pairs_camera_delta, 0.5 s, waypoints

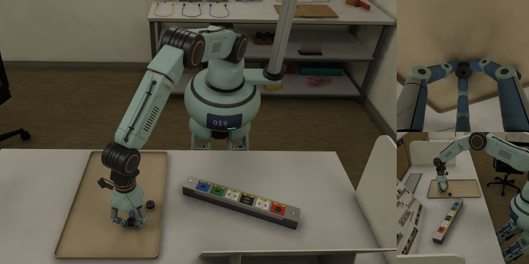R -202 265 1005, -2 79 61, 84 -31 44, 23, tips 0 -18 147, 18 10 147, -18 11 147. Base. Camera 855, 2 -79 -62

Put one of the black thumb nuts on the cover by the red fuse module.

position x=+4 y=-18 z=-14 rotation rx=+0.0 ry=-0.4 rz=-0.3 grip=-16 thumb thumb_x=+0 thumb_y=+10 thumb_z=-5 index index_x=-12 index_y=-8 index_z=-6 middle middle_x=+12 middle_y=-7 middle_z=-6 | base forward=+0 left=+0 turn_left=+0.0
